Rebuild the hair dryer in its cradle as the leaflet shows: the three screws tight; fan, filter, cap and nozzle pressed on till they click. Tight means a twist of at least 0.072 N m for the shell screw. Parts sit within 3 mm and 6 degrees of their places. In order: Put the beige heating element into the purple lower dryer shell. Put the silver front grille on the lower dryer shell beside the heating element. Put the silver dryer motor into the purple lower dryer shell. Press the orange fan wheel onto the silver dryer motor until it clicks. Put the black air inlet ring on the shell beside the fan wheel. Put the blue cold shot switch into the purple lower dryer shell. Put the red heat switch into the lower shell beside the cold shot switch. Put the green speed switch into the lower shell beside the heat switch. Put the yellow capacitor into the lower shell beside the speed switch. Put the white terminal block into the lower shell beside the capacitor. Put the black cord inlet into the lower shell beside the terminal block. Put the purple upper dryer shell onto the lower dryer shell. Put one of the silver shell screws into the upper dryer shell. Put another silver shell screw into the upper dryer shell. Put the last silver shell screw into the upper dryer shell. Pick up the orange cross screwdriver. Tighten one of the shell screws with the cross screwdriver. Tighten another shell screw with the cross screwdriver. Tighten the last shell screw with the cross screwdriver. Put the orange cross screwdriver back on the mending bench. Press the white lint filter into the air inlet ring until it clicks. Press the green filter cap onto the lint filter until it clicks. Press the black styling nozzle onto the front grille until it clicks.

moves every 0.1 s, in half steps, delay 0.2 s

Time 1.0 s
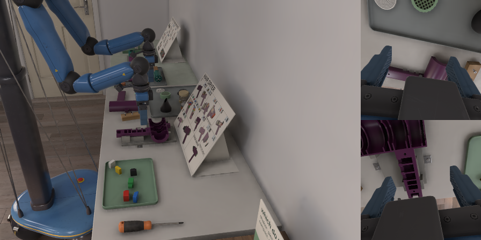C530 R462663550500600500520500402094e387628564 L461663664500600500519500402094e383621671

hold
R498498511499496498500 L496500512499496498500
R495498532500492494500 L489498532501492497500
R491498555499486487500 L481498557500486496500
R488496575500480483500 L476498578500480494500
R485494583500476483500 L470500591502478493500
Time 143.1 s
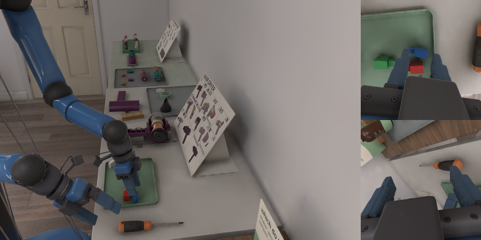C530 R453657406568572510428565524094e347633441 L464684461521598498488500401038e392620515

hold
hold
hold
hold
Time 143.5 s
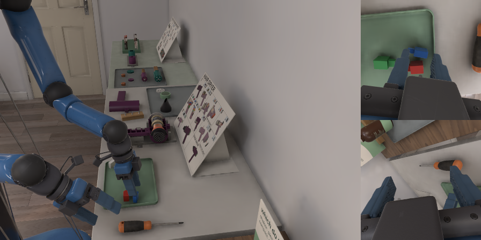C530 R453657406568572510428565524094e347633441 L464684461521598498488500401038e392620515

hold
hold
hold
hold
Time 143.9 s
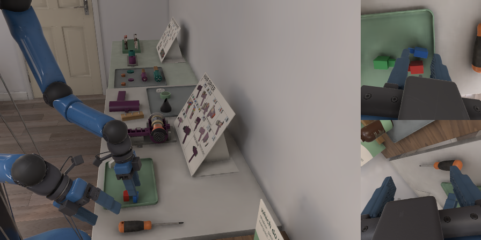C530 R453657406568572510428565524094e347633441 L464684461521598498488500401038e392620515

hold
hold
hold
hold
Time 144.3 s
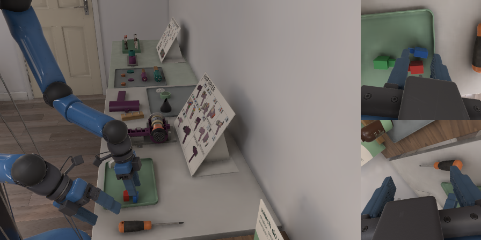C530 R453657406568572510428565524094e347633441 L464684461521598498488500401038e392620515

hold
hold
hold
hold
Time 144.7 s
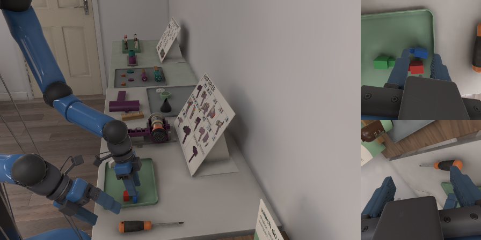C530 R453657406568572510428565524094e347633441 L464684461521598498488500401038e392620515

hold
hold
hold
hold
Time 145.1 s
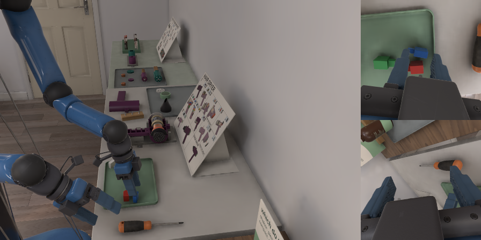C530 R453657406568572510428565524094e347633441 L464684461521598498488500401038e392620515

hold
hold
hold
hold
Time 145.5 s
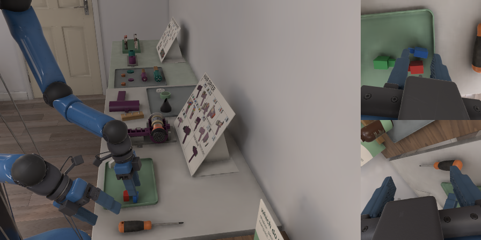C530 R453657406568572510428565524094e347633441 L464684461521598498488500401038e392620515

hold
hold
L500514500500502500500
L501528497500506500500
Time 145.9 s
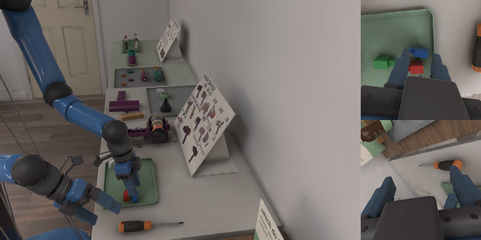C530 R453657406568572510428565524094e347633441 L464684461521598498488500401038e392620515

L501528497
L500520500
L500510500
hold
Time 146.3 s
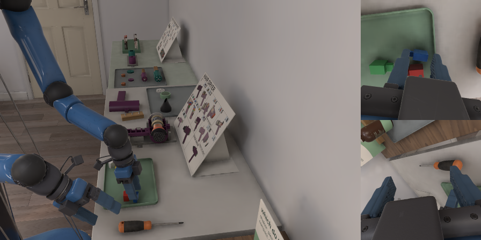C530 R453657406568572510428565524094e347633441 L464689460520598497485500401038e392619514

hold
hold
hold
hold
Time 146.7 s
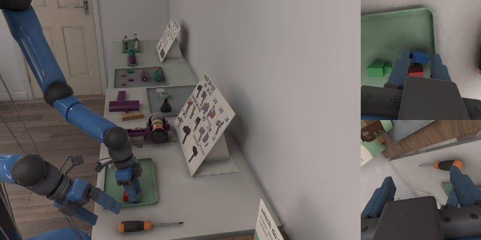C530 R453657406568572510428565524094e347633441 L464690460520598497485500401038e393619514

hold
hold
hold
hold
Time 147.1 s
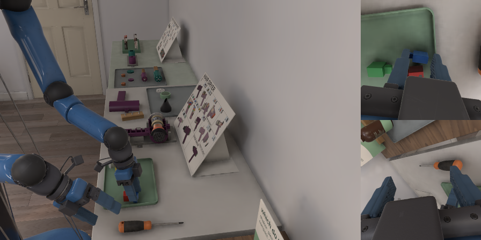C530 R453657406568572510428565524094e347633441 L464690460520598497485500401038e393619514

hold
hold
hold
hold
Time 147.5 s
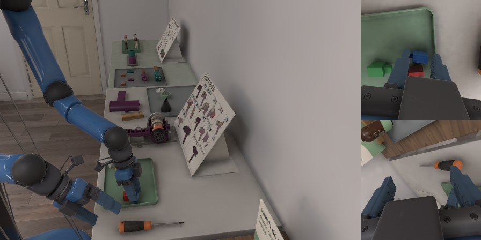C530 R453657406568572510428565524094e347633441 L464690460520598497485500401038e393619514

hold
hold
L500500500500500500462
hold
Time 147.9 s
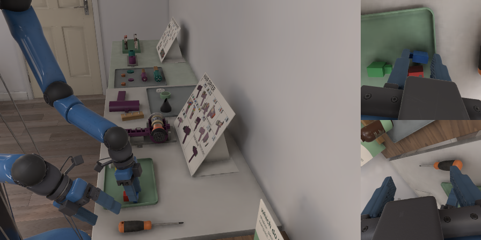C530 R453657406568572510428565524094e347633441 L464690460520598497485500401038e393619514

hold
hold
hold
hold
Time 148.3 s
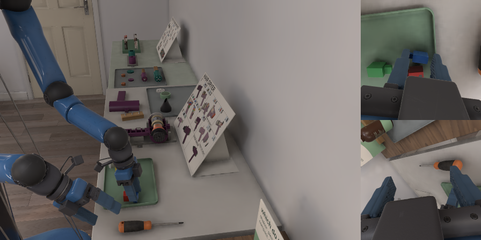C530 R453657406568572510428565524094e347633441 L464690460520598497485500401032e393619514

L498494501
L499474503
L500452511
L500442539500498500500
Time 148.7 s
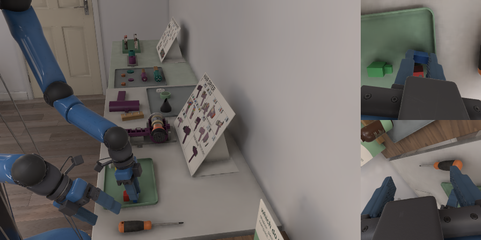C530 R453657406568572510428565524094e347633441 L464689460520598497485500401025e392619515

L500444566500494500500
L498454589500492500500
L497462604503492501500
L497472610503490501500
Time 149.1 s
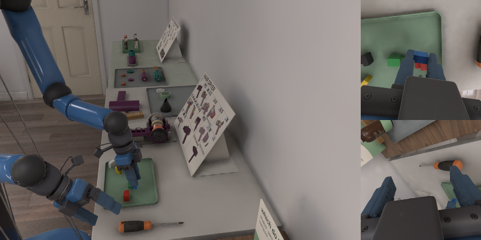C530 R453657406568572510428565524094e347633441 L464676470521598497488499401025e387624523

L498482612500490500500
L498488612500490500500
L499490614502490499500
L499494614503492501500
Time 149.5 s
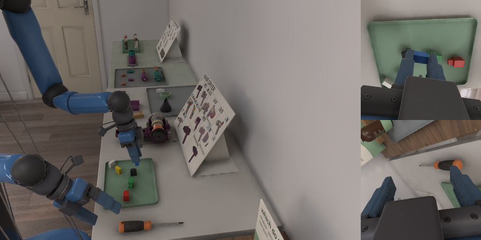C530 R453657406568572510428565524094e347633441 L463671495521598498495499400025e381629534

L497496615503492501500
L496498613502490499500
L498502612500490500500
L499508614500490500500
